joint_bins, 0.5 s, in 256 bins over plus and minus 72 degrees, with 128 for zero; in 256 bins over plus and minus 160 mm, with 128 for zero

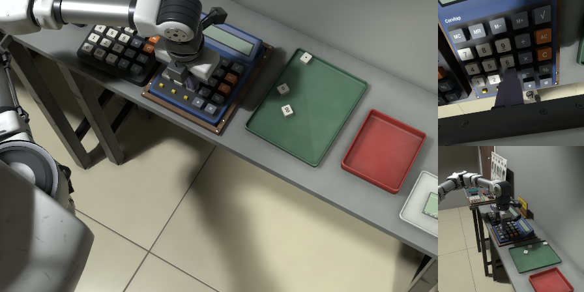R joints -64 91 84 128 85 94 110, 618 1 47, -1 0 -100, 11 -99 0, 0. Torso joints 554. Camera 162 -487 1278, 28 28 -92, 59 -81 -6

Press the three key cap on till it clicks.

128 127 131 128 131 127 128 0 128
